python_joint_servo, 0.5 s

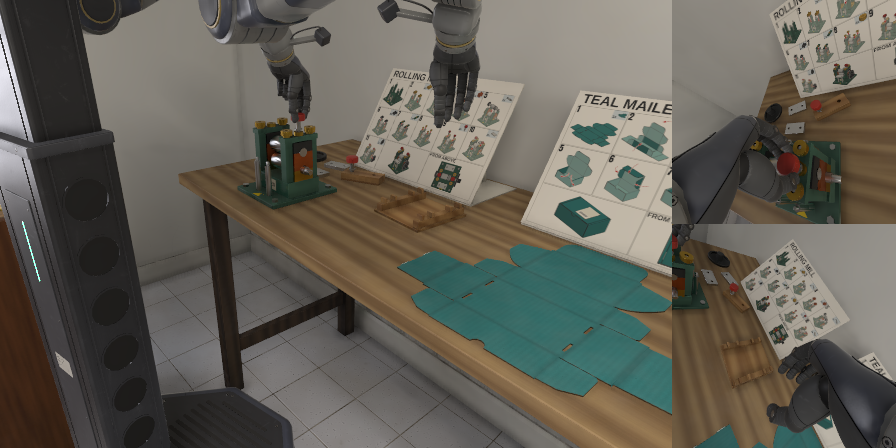R joints 106 100 -89 115 109 -50 -16, 375 -374 247, 0 0 -100, 94 35 0, 44, tips 15 17 124, 22 76 126, 4 76 126, -13 76 121, -27 78 109. L joints 1 106 -107 106 71 -91 126, 409 -16 202, 0 1 -100, -94 -35 0, 25, tips 16 -27 125, 23 -66 125, 6 -66 125, -10 -40 59, -21 -40 53. Torso joints 585. Base. Camera -405 -717 411, 74 54 -41, 59 -81 0
right.servo_j([1.855, 1.747, -1.561, 2.003, 1.899, -0.876, -0.278])
right.gripper.move(0.044)
right.move_thumb(0.015, 0.017, 0.124)
right.move_index(0.022, 0.076, 0.126)
right.move_middle(0.004, 0.076, 0.126)
right.move_ring(-0.013, 0.076, 0.121)
right.move_little(-0.027, 0.078, 0.109)
left.servo_j([0.010, 1.857, -1.860, 1.844, 1.240, -1.594, 2.200])
left.gripper.move(0.025)
left.move_thumb(0.016, -0.027, 0.125)
left.move_index(0.023, -0.066, 0.125)
left.move_middle(0.006, -0.066, 0.125)
left.move_ring(-0.010, -0.040, 0.059)
left.move_little(-0.021, -0.040, 0.053)
torso.move(0.585)
base.move(0.000, 0.000, 0.000)

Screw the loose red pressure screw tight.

right.servo_j([1.853, 1.744, -1.564, 2.000, 1.897, -0.875, -0.281])
right.move_index(0.021, 0.077, 0.126)
left.servo_j([0.415, 1.899, -1.861, 2.016, 1.100, -0.844, 1.225])
left.gripper.move(0.009)
left.move_thumb(0.015, -0.043, 0.121)
left.move_index(0.023, -0.060, 0.123)
left.move_middle(0.006, -0.060, 0.123)
left.move_ring(-0.011, -0.042, 0.056)
left.move_little(-0.021, -0.042, 0.051)
